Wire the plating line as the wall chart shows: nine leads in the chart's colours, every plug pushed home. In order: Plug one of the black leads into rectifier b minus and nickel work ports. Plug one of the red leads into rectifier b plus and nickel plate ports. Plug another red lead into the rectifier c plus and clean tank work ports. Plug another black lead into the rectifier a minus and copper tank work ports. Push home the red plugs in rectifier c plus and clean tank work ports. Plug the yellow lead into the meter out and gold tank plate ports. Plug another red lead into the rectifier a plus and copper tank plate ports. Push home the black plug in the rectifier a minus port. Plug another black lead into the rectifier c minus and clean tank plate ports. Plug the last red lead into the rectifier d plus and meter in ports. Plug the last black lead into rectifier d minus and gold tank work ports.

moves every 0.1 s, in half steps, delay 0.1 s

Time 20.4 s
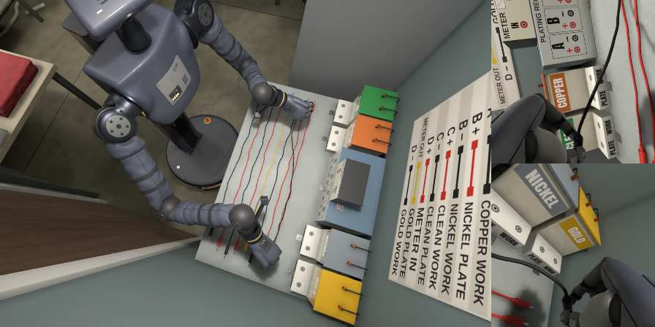C575 R507708222489591460581485444000t515537625i515559627m506545563r490543556l478541551e423706263 L552709359569557545445500584000t515463624i516441626m506455562r490457556l478458551e493724422

R477456514525512478500 L463456484499536502500
R482462512524514480500 L469464476500536500500t502486495i502515494
R499480506524514480500 L481480459500534500500
R518498499525512478500 L494496443500532500500i502515495
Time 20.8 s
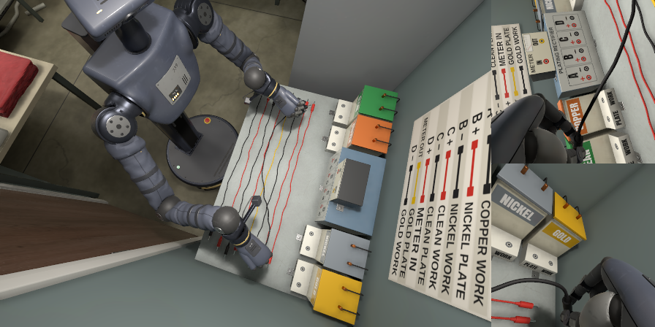C575 R502698226503598480572484432000t515537625i515559627m506545563r490543556l478541551e423707264 L544699353579557522473500596001t515464625i516441626m506455562r490457556l478458551e497721424

R538518493525512478500 L509514423499528502500
R549532487525512478500 L518528410499526502500t502485494i503516494
R557538485525514478500 L522534405500526500500t502482493i503519492
R557540485525514478500t502517494i503482494 L523534403498526499500t503479492i504522491
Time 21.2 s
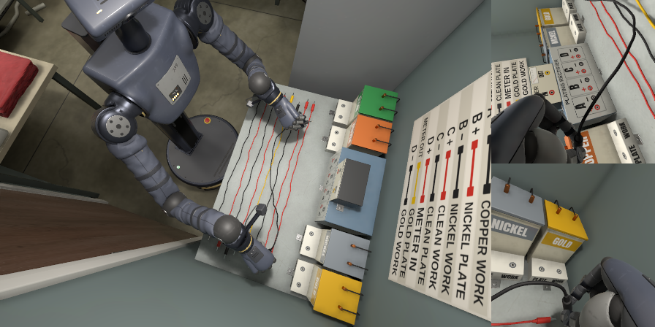C575 R511703225519598498563487423000t515537625i515559627m506545563r490543556l478541551e429709269 L546703335581558505494499600001t515464624i516442626m506455562r490457556l478458551e499720418

R558540488523512477500t502520492i504479492 L523534403498526499500t503476491i504524490
R558540488523512477500t502522491i504476490 L523536403500526500500t504474489i505526488
R556540487523514477500t503525490i504474489 L525536404499526502500t504472487i505529486
R554540486523512477500t504527488i503471486 L524534406497526501500
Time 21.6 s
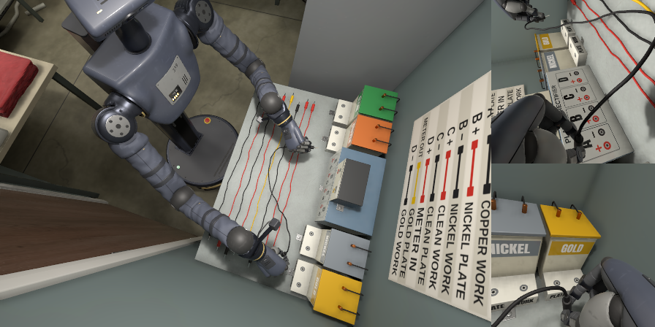C575 R525712223535593514553493416000t513538624i520559627m506545562r490543556l478541551e436709274 L551710314581558490513499599000t515463624i517442626m506455562r490457556l478458551e503716409

R550536489522512479500t507529487i502469484 L521530413498524499500
R543530491519510482500t509529487 L518526425498522499500e533464471
R531522494512508488500t511529487i506469485e510494502 L514518447498516499500e531466483
R517512496508504492500t511526489i505473488e500496496 L510512472500508500500e518480488
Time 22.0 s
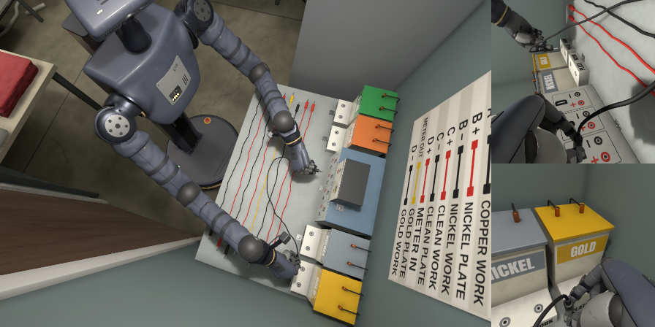C575 R536719221549584525546499411000t510538624i516558626m506545562r490543556l478541551e440707276 L556716295578558476529500596000t514463624i516442626m506455562r490457556l478458551e509710402

R505504498t510518494i503481493l500501500e497500497 L502506486500504500500t504476490i505526488
R500500500501502498500t508514495i503484494e498500499 L500500496t503484494i503518493
Rt503515495 Lt503487496i502515495r500499500
Rt500516494
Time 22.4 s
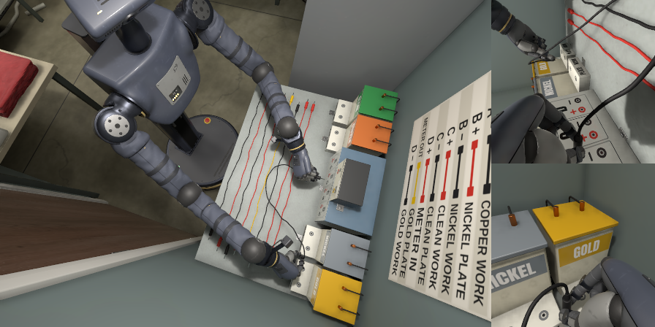C575 R537720221552582526544500410000t518537625i516559627m506545562r490543556l478542551e440707276 L556717293578558474532500595000t515463624i516441626m506455562r490457556l478458551e509709401

Ri502484495
hold
R504500502 L500504500
R510502507498498499500t500515495i503483494 L503510499
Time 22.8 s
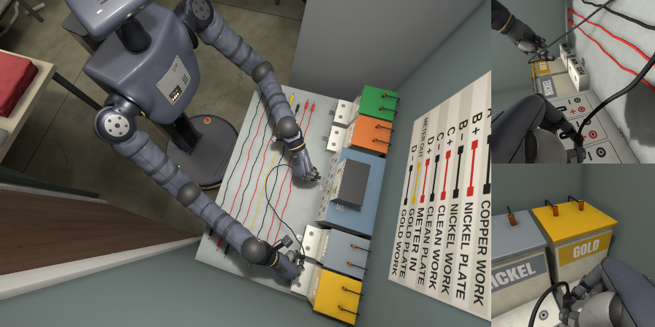C575 R537720221552582526544500410000t517537625i516559627m506545562r490543556l478542551e440707276 L556717293578558474532500595001t515464625i516442626m506455562r490457556l478458551e509709401

R520506513494498499500 L504522500
R531512518491500500500e504498500 L507534499501502503500
R535516520493500501500e503494497 L510538498
R530518517493500501500e505494498 L514534497
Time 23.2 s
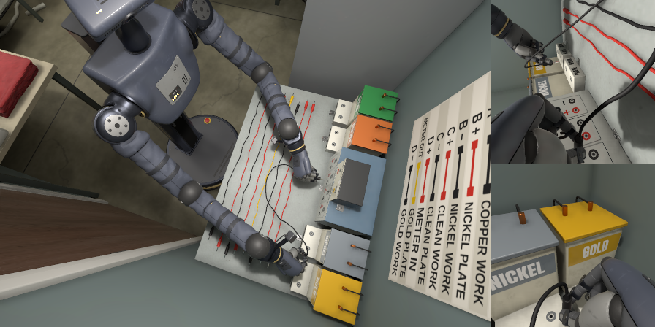C575 R542722224551583522545496411000t517537625i517559627m506545562r490543556l478542551e441706276 L558723293577559474532500595001t515464625i516442626m506455562r490457556l478458551e509709401

R524514515494500499500e503496499 L512526497499500502500
R512512507e498498495 L510514498
R504506502e496498494 L506504496
R500502500
